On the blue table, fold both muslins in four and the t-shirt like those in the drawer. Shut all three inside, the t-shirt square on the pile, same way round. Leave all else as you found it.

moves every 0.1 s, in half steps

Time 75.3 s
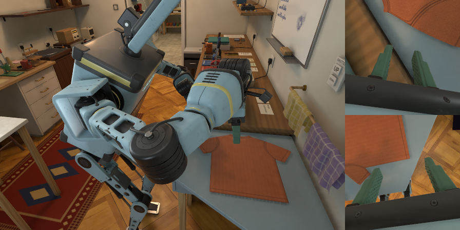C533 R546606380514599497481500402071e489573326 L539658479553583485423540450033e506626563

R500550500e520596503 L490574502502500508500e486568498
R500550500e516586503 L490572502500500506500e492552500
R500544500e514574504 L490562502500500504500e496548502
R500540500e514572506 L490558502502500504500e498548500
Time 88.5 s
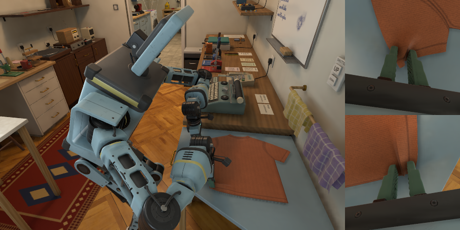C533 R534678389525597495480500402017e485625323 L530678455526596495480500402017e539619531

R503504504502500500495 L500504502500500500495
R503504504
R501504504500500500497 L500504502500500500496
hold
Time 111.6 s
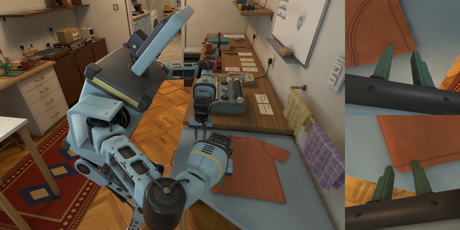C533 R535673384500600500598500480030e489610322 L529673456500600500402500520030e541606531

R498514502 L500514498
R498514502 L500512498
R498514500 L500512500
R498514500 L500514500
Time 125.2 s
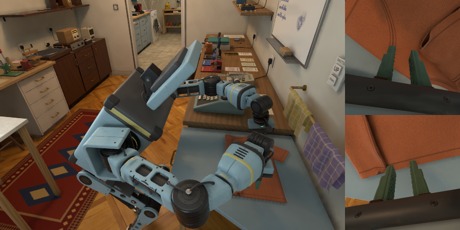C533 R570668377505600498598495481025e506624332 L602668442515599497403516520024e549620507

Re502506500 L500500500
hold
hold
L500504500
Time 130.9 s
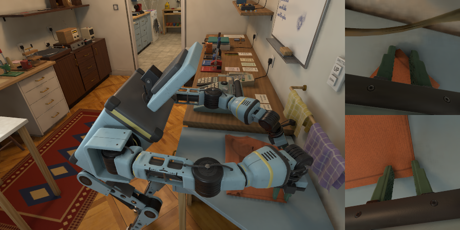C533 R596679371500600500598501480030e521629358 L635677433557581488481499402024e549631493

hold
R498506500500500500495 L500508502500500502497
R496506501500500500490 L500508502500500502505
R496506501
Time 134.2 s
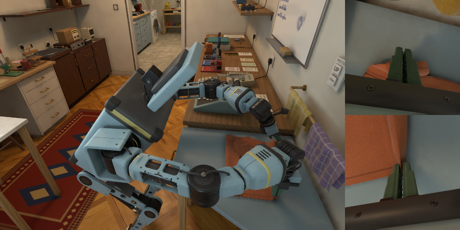C533 R592674372504600499598496480004e517627348 L622662436557582489481500402003e550623507

R492496501501500494500 L469476508e498478523
R492496501501500494500 L469476508
R492496501499500492500 L469476506500500498500
R494496501498500490500 L467476508
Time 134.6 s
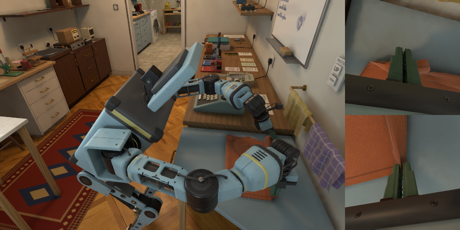C533 R590673372509600499598491480004e514627343 L615656438557581489481500402003e549619512

R492496501498500490500 L465476509500502498500
R492496501498500490500 L465478509499502496500
R492496501498500490500 L467484506499500496500
R492498501498500490500 L469488506499498496500
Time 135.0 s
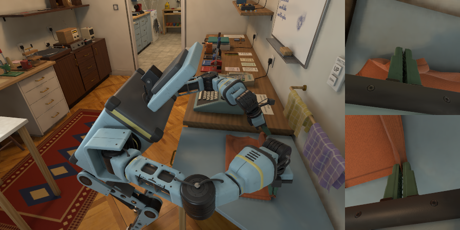C533 R588672373517599497597483480004e511627338 L607652440560579488480500402003e548617518

R492500501498500488500e484494479 L469496508499500496500e498490521
R492502501497500486500 L469506508499500496500
R494500501497500486500 L471518508499500496500
R494504501497498486500 L473526507499500496500
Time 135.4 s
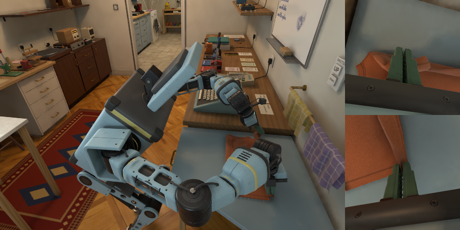C533 R587672373526596495594473481004e508627334 L600653441563577488481500402003e548617522

R496504501497500486500 L472530505
R496504501497500486500 L472532505499500496500
R496504501497500486500 L472534505
R494504501497500486500 L471532506499500496500
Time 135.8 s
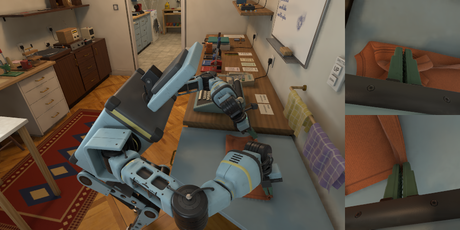C533 R586673373536593493591463482004e505628330 L594660442565575487481500402003e548620525

R494504501499500486500 L471530508499500496500e498510513
R494504501500500488500 L473528507499500496500e498508513
R496504501498500488500 L472526505499502496500e498510513
R496504501498500488500 L472528505499500496500e500512508
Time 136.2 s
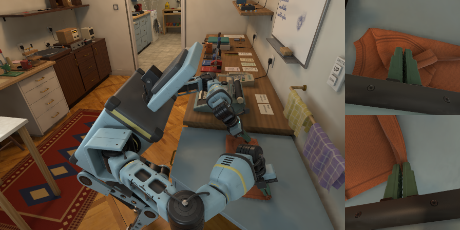C533 R585674373545589491587454482004e502629327 L588666444567573486480500402003e547623528

R496504503498500490500 L474524505
R494504501498500490500 L476524504500500498500
R496504501499500492500 L480518504
R498504500499500494500 L484512503500500498500
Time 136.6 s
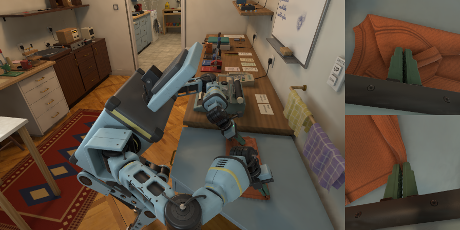C533 R584675373552585490583447483004e500630325 L583671445569571486481500402003e547625529

L494506501
hold
hold
hold
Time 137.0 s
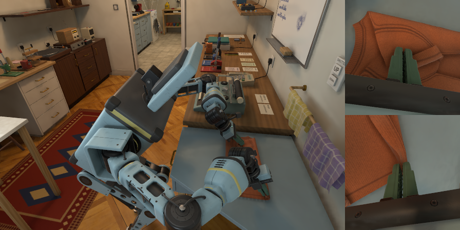C533 R584675373553584490583446483004e500631324 L582672445569571486481500402003e547626529

R500500500501500504500 L496500501
R498500500501500508500 L494502501
R496500501502500512500 L492504501
R494502501503500518500 L490504502500500502500
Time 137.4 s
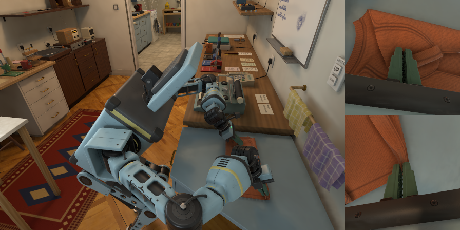C533 R583675374546588491586453482004e501630325 L580672445569571486481500402003e547626529

R494502501504500520500 L488504502
R494502501504500520500 L488506502
R496502501501500516500 L492504501
R496500501500500510500 L494502501500500502500
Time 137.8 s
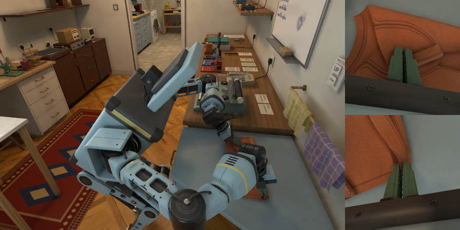C533 R582676374534594493592465481004e503629328 L578673446568572486481500402003e547627530

R498500500501500504500
hold
hold
hold
R496500501502500512510e505490507 L498500500500500502510
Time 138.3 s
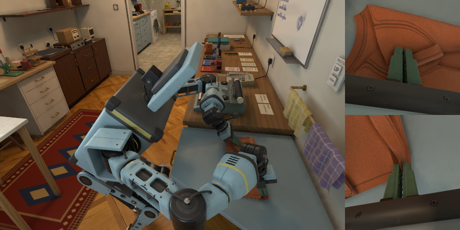C533 R582676374534594494592466481004e504629328 L578673446568572486481500402003e547627530

R492500500504500524516 L496500501501500504511
R492500501505500528500 L496500501501500504500
R492502501505500526500 L496500501501500504500
R494500501503500516500
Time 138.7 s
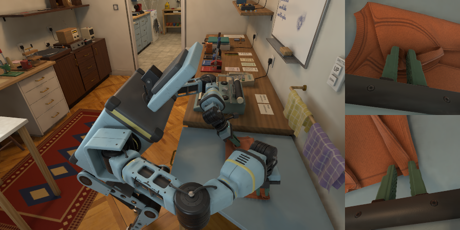C533 R580676374515599497597484480020e507628333 L577673446566574487481500402014e547627530

R498500500
hold
hold
R494502501500500502500 L496502501501500504500
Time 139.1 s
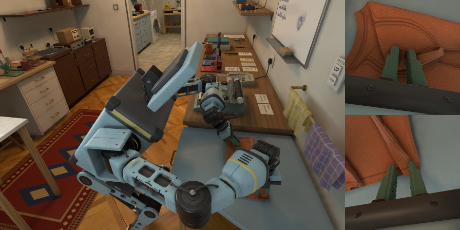C533 R579676374513599498597487480020e508628333 L577673446565575487481500402014e547627530

R490502502501500504500 L488502502501500506500
R486502503501500506500 L482502503502500510500
R480502504501500508500 L478502504502500512500e498488502
R478502504501500508500 L474502505503500514500
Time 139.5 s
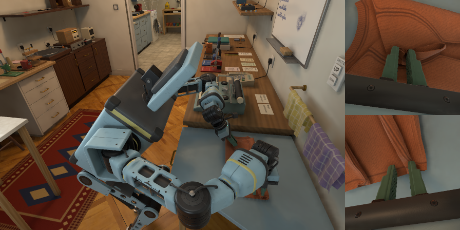C533 R576676375508600499598492480020e507628333 L573674447560579488481500402014e547625530

R480502504501500508500 L472502505503500516500
R480502504501500508500 L471504506503500516500
R480500504501500508500 L471502506503500514500
R482500501501500506500 L471502506503500514500
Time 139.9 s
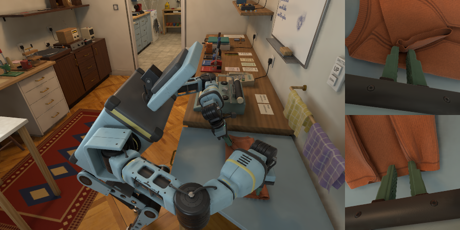C533 R571676376502600500598498480020e507628332 L566674448550586490481500402014e547625530

R486500501501500504500 L472500505503500514500
R488498502501500504500 L476498504503500514500
R490496502501500504500 L483498505503500514500
R494492501 L489494506502500512500
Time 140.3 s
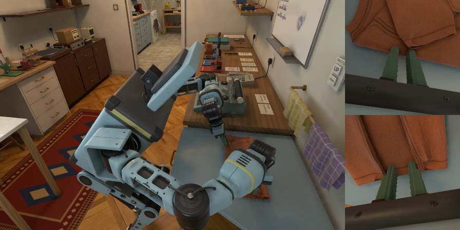C533 R569676376500600500598500480020e506628332 L561674449541591491481500402014e547625530

R496486499 L491488506502500510500
R496480499 L493480505502500510500
R496474499 L493476505502500510500
R498472498 L495474505501500508500
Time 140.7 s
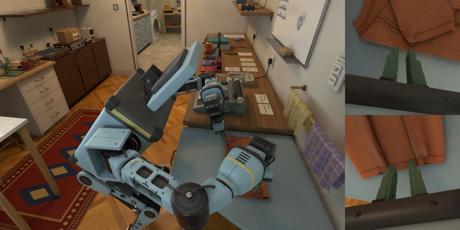C533 R568671376500600501598500480020e506626331 L560669451534594493480499402014e546623531

R498472498500500500503 L497474507501500508500e497480505
R500476498e503482504 L497478505501500506500
R500482498 L498482502503500504500
R500490500 L498490502
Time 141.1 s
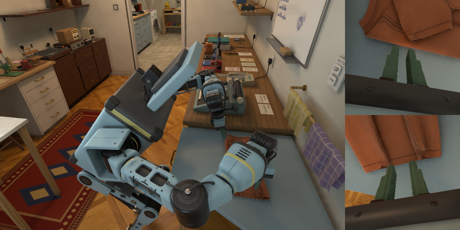C533 R568666376500600500598500480023e505623331 L559665452531595494480500402014e546619531

L500498500500500502500
hold
hold
hold
hold
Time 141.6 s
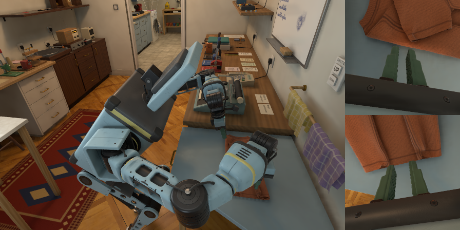C533 R568666376500600501598500480023e506623331 L559665452530595494480500402014e546619531

R500496500e502506502 L500496500e502510498
R500482500e503514506 L500482500e502518498
R500464500e502510512 L498466500500500498500e499516494
R500452500e501496514 L498454500e495504493
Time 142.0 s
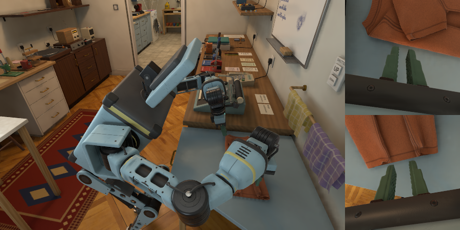C533 R568660376500600501598500480023e506625333 L559659452531595494480500402014e546621531

R498448500e501490516 L500448500e494498491
R500450500e501486516 L502448500e494494489
R502456500e501480514 L500456500e494488491
R502464500e500480512 L500466500e495486493
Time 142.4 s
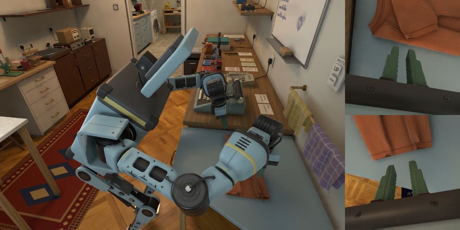C533 R568649376500600501598500480023e506621336 L559648452531595494480500402014e545620529

R500470500e498484511 L500470500e495490493
R500468500e498484513 L500466498e494490491
R500466500e501484514 L500466500e494494489
R500472500e501488516 L500472500e494502489
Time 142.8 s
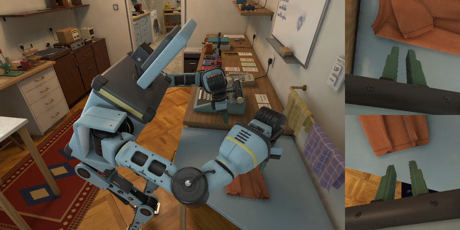C533 R568642376500600501598500480023e506617339 L559641452531595494480500402014e543618527

R500486500e498496513 L502486500e492510489
L502498500500500502500e495516493
hold
hold
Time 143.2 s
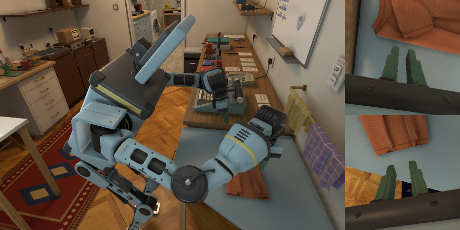C533 R568641376500600501598500480023e506617341 L559640452530595494480500402014e542620525

hold
R500498500 L500496500500500498500
R502498500502502498500 L504492499499504496500
R502496502505504493500e491496485 L508488499500510492500e502478510
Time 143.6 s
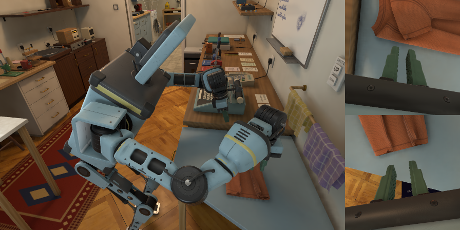C533 R568641376501600502598499479023e506617340 L560639452532594493478500402014e542620525

R505496503508504486500e485492474 L514482499502514487500e502462520
R505494505511504484500e480490469 L518478501501518486507e499456525
R507494507513506483500e478490470 L522476500499522484500e495456529
R510494508513508481507e478492470 L527476501499524482500e492462532
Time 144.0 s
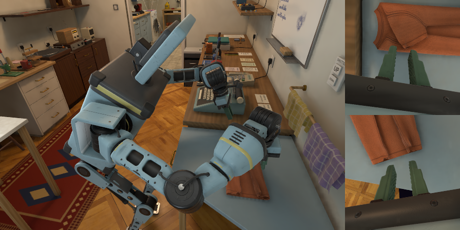C533 R570640377514599509596489474023e502615334 L564634451542590488464504407021e542610530

R510494510512506479500e479502473 L529478505500524480500e491476528
R512494510514506479500e479510477 L529478505500524480506
R512494512515506481500 L531480504501524482500
R515494514513506481500 L534482506501524482500
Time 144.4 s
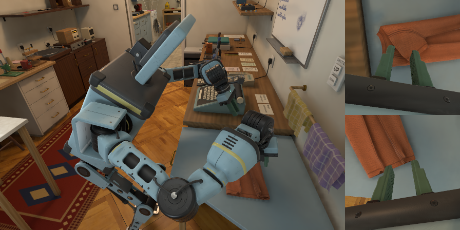C533 R572639379530594518592477468030e498616329 L571630452551583480449511415027e540607536

R517494515513506481500 L536484507498524480500
R515496515515508481507 L536488507498524480507
R517494515514508479500 L538488509501524482500
R519494517512506479500 L540488509501524482500
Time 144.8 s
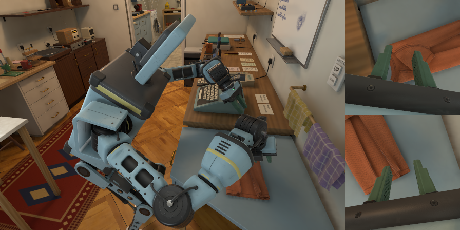C533 R576637383545586525586467460037e495620327 L580627454558575469436519426034e538608543

R520496519512506479500 L541490511500524480500
R520496521515506481500 L541492513500524480506
R520494521515506481500 L541494513501524482500
R522496520512508479508 L543494512499524482500
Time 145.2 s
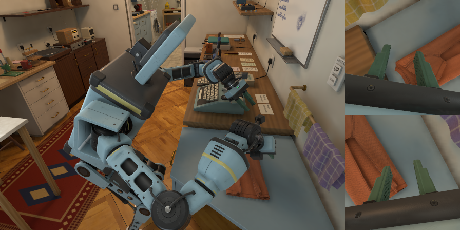C533 R581636387558575530578459452038e493625327 L589625457562566458427530439040e535611550

R523496522512508479500 L543494514498524480500e483504528
R523494524512506479500 L543494514498524480506
R525494524512506479500 L543494514501524482500
R525494526515506481500 L544498516501524482500
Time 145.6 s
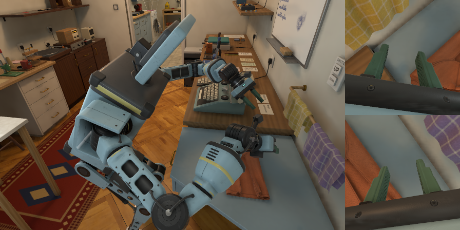C533 R586635392571562533568453444045e492630328 L599624460562557446422541453046e531612555

R527496525515506481500 L546498516498524480500
R530496527513506481500 L546498518499522482500
R533496533508506486500 L549498521500514488500
R540498539505504493500 L554502526500506492500
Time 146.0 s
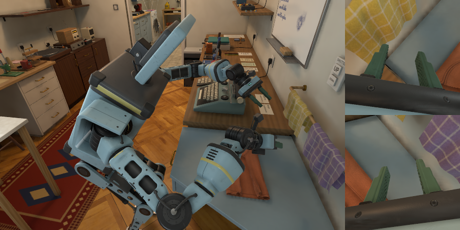C533 R593635399579551535560450437045e494635333 L609623464560550438421549464046e530614557

R554502551 L559508534
R566504561 L565514541
R573504564 L565518543500500500500
R572504560 L558522540
